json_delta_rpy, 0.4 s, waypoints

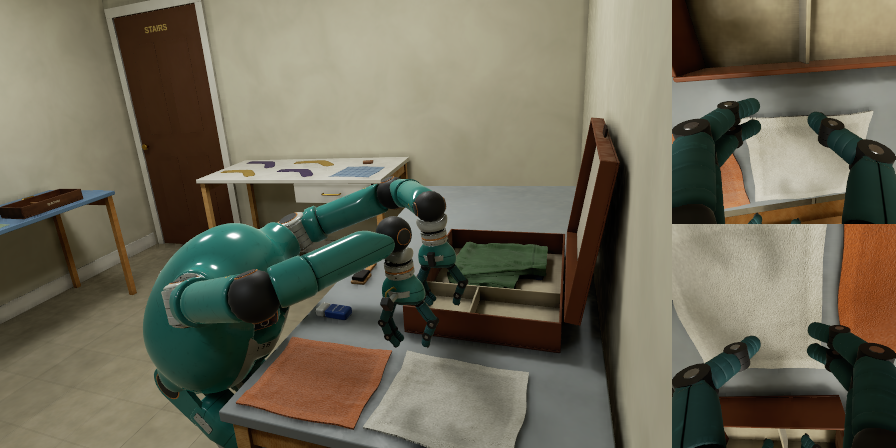R 583 -101 934, 10 -1 -99, -99 4 -10, 45, tips 0 -32 145, 12 31 147, -12 31 147. L 597 96 932, 10 0 -99, 99 -6 10, 46, tips 0 32 145, 12 -31 147, -12 -30 146. Base. Camera 912 -956 1506, -46 83 -31, 88 46 -10

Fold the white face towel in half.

{"right": {"position": {"x": -0.4, "y": -0.3, "z": 0.3}, "thumb": {"thumb_x": 0.0, "thumb_y": -0.3, "thumb_z": 0.1}, "index": {"index_x": 0.0, "index_y": 0.4, "index_z": 0.1}, "middle": {"middle_x": 0.0, "middle_y": 0.4, "middle_z": 0.1}}, "left": {"position": {"x": -0.4, "y": -0.4, "z": 0.4}, "thumb": {"thumb_x": 0.0, "thumb_y": 0.4, "thumb_z": -0.5}, "index": {"index_x": 0.0, "index_y": 0.1, "index_z": 0.1}, "middle": {"middle_x": 0.0, "middle_y": -0.4, "middle_z": 0.1}}, "base": {"forward": 1.3, "left": -19.4, "turn_left": -0.2}}
